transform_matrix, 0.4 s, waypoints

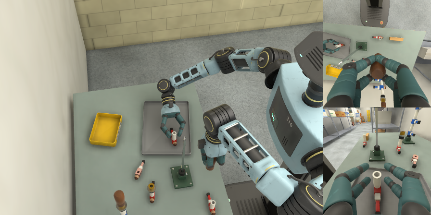R 429 -248 72, 0 94 -34, 100 0 0, 31, tips 18 -25 131, 19 23 131, -19 24 131, -19 -23 131. L 379 72 395, 0 0 -100, -7 100 0, 0, tips 21 3 127, 19 -8 130, -19 -5 128, -19 6 129. Base. Camera 615 596 1403, -9 -60 -80, -99 17 -1
right matrix: 0.005 1.000 0.001 0.429 0.340 -0.002 0.940 -0.248 0.940 -0.004 -0.340 0.072; gripper: 0.031; thumb: 0.018 -0.025 0.131; index: 0.019 0.023 0.131; middle: -0.019 0.024 0.131; ring: -0.019 -0.023 0.131
left matrix: -0.998 -0.070 0.003 0.379 -0.070 0.998 -0.004 0.072 -0.003 -0.004 -1.000 0.395; gripper: 0.000; thumb: 0.021 0.003 0.127; index: 0.019 -0.008 0.130; middle: -0.019 -0.005 0.128; ring: -0.019 0.006 0.129
base: 0.000 0.000 0.000

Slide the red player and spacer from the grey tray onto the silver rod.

right matrix: 0.001 1.000 -0.009 0.430 0.339 0.009 0.941 -0.261 0.941 -0.004 -0.339 0.035; gripper: 0.042; thumb: 0.018 -0.029 0.131; index: 0.019 0.029 0.131; middle: -0.019 0.030 0.132; ring: -0.019 -0.030 0.132
left matrix: -0.998 -0.070 0.003 0.379 -0.070 0.998 -0.004 0.072 -0.003 -0.004 -1.000 0.396; thumb: 0.018 -0.019 0.112; index: 0.019 0.031 0.097; middle: -0.019 0.031 0.098; ring: -0.019 -0.031 0.098
